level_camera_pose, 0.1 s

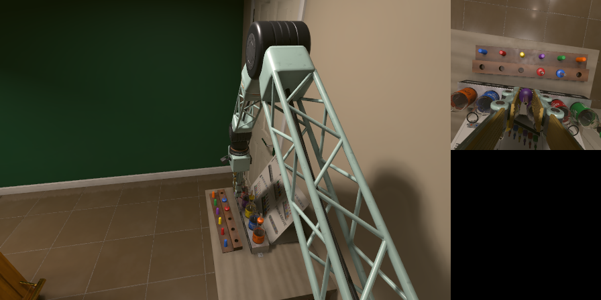R 62 757 837, 0 100 0, -16 0 99, 27. Base. Camera 967, 0 52 85, 100 0 0
R515689459500600500484500599027 B500500500

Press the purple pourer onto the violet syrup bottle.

R523683466500600500484500599000
